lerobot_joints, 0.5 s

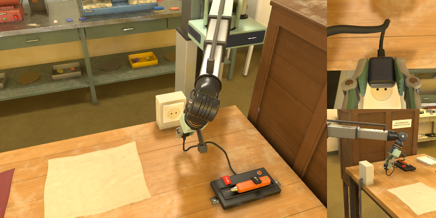R joints 31 86 183 186 -17 -112 146, 644 -425 87, -51 -1 -86, 2 -100 0, 35. Torso joints 654. Camera 1330 -720 750, -76 24 -60, 30 95 -1
{"j1.pos": 30.7, "j2.pos": 85.8, "j3.pos": 183.1, "j4.pos": 186.4, "j5.pos": -16.9, "j6.pos": -111.9, "j7.pos": 145.5, "grip.pos": 36, "t1.pos": 654.2}

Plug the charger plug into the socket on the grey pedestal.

{"j1.pos": 31.2, "j2.pos": 84.4, "j3.pos": 180.4, "j4.pos": 183.8, "j5.pos": -17.8, "j6.pos": -112.6, "j7.pos": 146.2, "grip.pos": 0, "t1.pos": 654.3}
